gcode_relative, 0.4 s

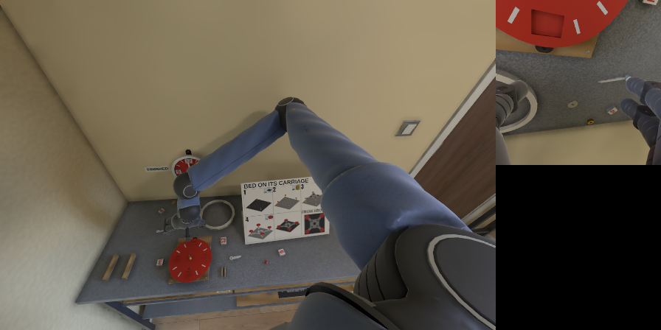R 678 -19 91, 43 15 -89, 23 93 27, 119, tips 0 -74 177, 15 68 178, -15 66 178. Base. Camera 132 -48 841, 67 -38 -63, -49 -87 0

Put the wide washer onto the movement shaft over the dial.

G91 G1 X99.4 Y-13.2 Z-9.4 A-5.5 B12.3 C-0.9 S87.5
M100 (thumb) 0.0 11.3 -0.2
M100 (index) 0.0 -15.5 -0.6
M100 (middle) 0.0 -15.6 -1.6
M100 (base) 0.1 0.1 0.1
